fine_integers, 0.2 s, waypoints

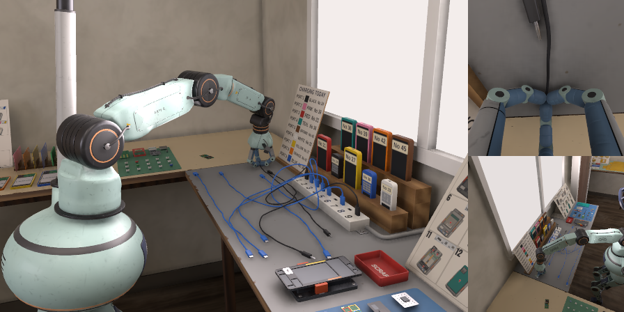R 596 393 0, 4 21 -98, -77 62 11, 2, tips 0 -9 131, 7 5 131, -8 5 127. Base. Camera -62 -1049 515, 34 89 -29, 93 -37 -4
59569,39299,16,-12847,27161,2724,213,0,-886,13113,700,543,13140,-827,463,12714,0,0,0

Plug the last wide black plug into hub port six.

59568,39298,315,-12849,27183,2720,0,0,-522,12861,267,41,12760,-869,440,12856,-12,-7,2
